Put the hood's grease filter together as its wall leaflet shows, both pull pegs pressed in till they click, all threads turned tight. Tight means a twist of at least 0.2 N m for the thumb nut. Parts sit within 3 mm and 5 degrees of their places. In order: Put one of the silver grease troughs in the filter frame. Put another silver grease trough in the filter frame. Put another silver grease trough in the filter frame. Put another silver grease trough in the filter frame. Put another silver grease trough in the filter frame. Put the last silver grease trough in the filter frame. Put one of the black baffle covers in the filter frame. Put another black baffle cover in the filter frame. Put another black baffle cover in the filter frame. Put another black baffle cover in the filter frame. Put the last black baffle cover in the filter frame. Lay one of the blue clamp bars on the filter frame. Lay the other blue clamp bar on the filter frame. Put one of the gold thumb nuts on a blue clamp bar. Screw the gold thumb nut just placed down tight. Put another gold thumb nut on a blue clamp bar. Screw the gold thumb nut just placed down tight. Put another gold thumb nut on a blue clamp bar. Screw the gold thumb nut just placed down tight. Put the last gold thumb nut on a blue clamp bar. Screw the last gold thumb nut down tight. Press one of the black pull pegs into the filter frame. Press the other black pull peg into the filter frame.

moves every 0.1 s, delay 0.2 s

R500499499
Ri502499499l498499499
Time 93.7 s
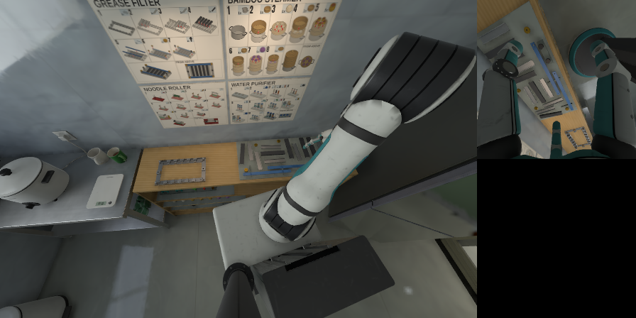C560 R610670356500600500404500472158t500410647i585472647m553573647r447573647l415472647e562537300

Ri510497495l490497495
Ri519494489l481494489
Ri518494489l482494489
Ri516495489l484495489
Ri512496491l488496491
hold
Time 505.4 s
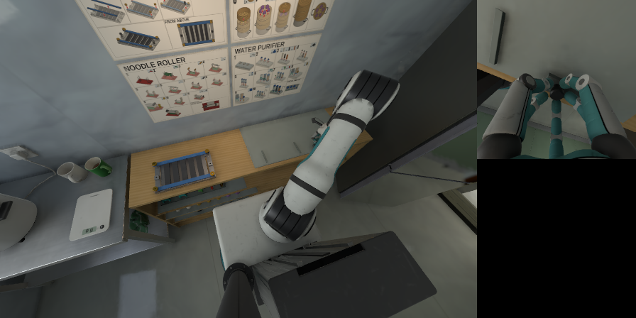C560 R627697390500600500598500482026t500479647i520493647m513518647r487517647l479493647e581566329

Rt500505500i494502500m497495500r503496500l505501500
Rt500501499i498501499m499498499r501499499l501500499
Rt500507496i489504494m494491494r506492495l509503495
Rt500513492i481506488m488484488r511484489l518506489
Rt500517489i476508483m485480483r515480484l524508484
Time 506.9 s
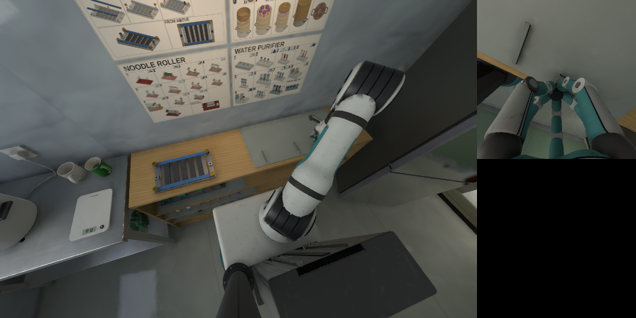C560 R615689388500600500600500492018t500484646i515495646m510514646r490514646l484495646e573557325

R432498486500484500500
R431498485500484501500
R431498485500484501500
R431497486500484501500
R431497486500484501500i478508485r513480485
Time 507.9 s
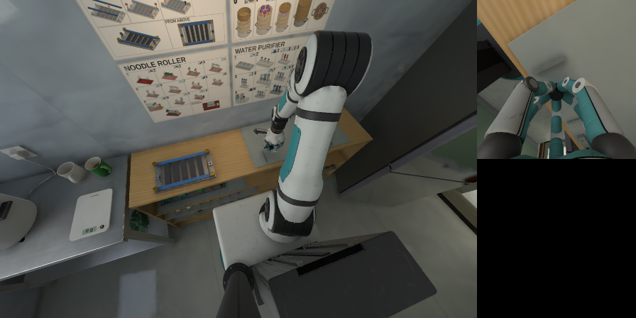C560 R542687375501600500587500549018t500484646i515495646m510514646r489514646l484494646e539541316

R432498487500483501500
R431497487500484501500
R431497486500484501500
R432498487500484501500
R432498487500484501500
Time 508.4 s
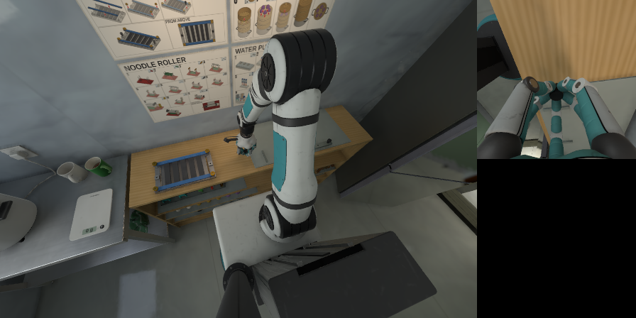C560 R509686368501600500571500571018t500484646i515495646m510514646r489514646l484495646e527540313

R431498487500484502500
R435498488499485502500
R443498490499486501500
R456498492500489501500m486481486l522509485
R470498494500493501500
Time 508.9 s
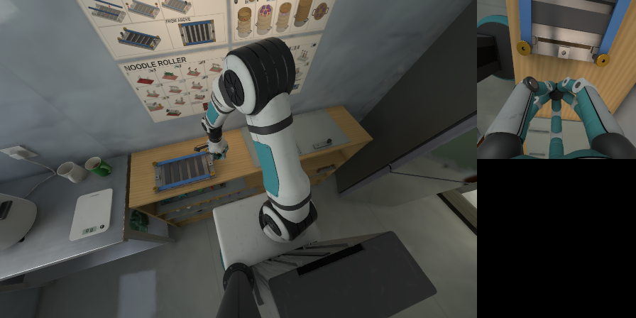C560 R471686361501600500545500589018t500484646i515495646m510514646r489514646l484495646e509543311

R484499497500496501500
R494499499
hold
hold
hold
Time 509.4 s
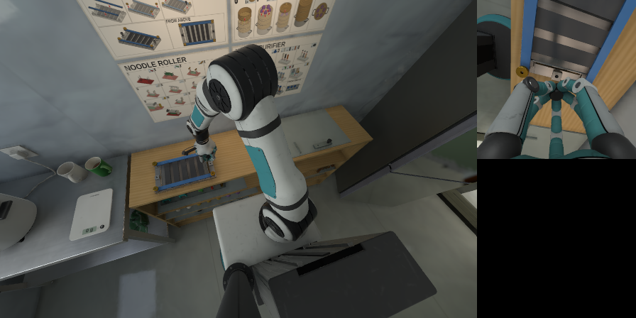C560 R462685360500600500538500592018t500484646i515495646m510514646r489514646l483495646e505544310

hold
hold
R502499500
R503499500
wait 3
R501507500
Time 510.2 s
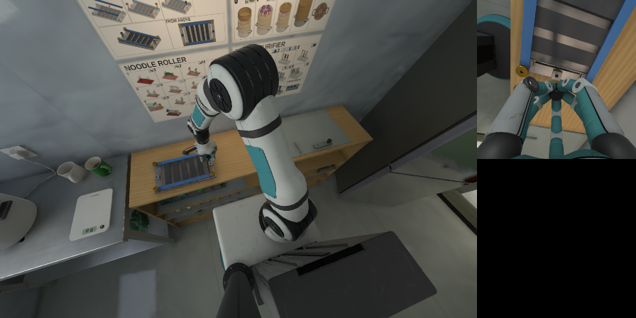C560 R462685360500600500538500592018t500484646i515495646m510514646r489514646l483495646e505544310

R501515500
R501521500
R501521500
R501516499
R501508499
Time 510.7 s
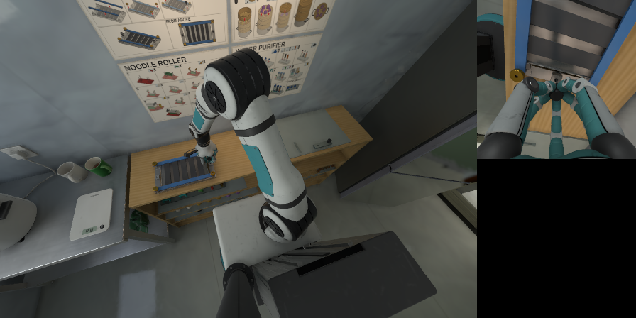C560 R462694360500600500538500592018t500484646i515495646m510514646r489514646l483495646e501549314

hold
hold
hold
R501503499i478507485r513479484l522509485
R501507499
R501509499
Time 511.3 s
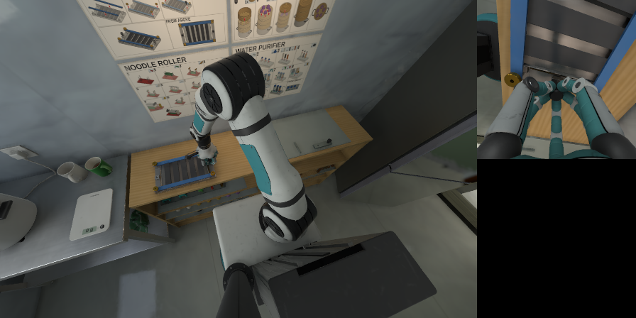C560 R462696360500600500538500592018t500484646i515495646m510514646r489514646l484495646e500550316

R501509499
R501510499
R501510500
Ri477508485m486481485r514481486l522507486
hold
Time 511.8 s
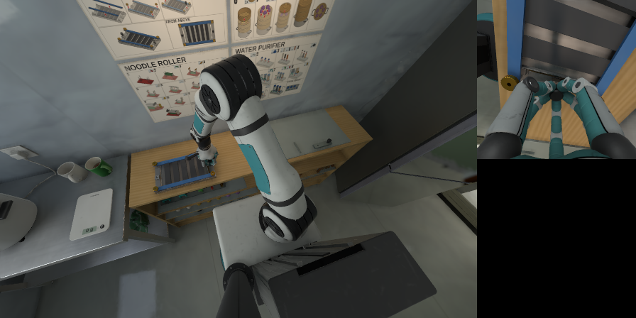C560 R462698361500600500538500592018t500484646i515495646m510514646r489514646l484495646e499551317

R502504499
R502501499
R501499499
R501496499
hold
